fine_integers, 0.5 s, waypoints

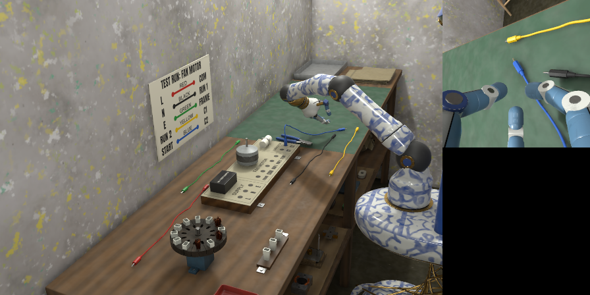R 468 -412 88, -48 -63 -61, 36 49 -79, 24, tips 0 -20 147, 17 10 147, -18 10 147. Base. Camera -46 1562 866, 43 -80 -41, -89 -45 -6
46793,-41244,8778,-8176,-24541,12042,2440,0,-2019,14665,1724,992,14677,-1795,994,14670,0,0,0

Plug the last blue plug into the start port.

42106,-48254,1328,-10082,-23181,11444,2452,0,-2095,14674,1770,1008,14669,-1806,966,14685,14,9,5
